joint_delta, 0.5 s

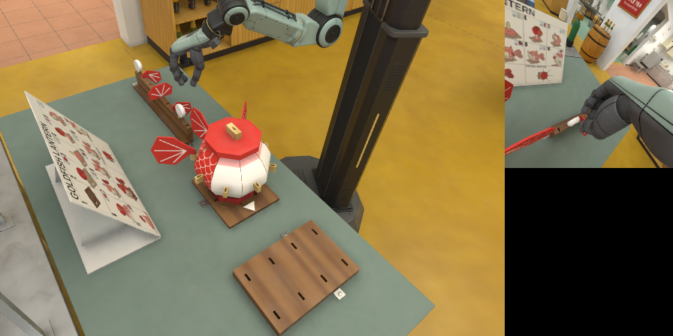R joints -24 -1 117 -26 -87 43, 533 121 985, 4 4 -100, 91 -40 2, 13, tips 20 40 149, 31 72 150, 8 72 150, -14 48 79. Torso joints 787. Base. Camera 488 1043 1584, -13 -67 -73, -99 12 6

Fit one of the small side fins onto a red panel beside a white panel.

R543552329408474778500t500500500i500501500m500500500r500500500
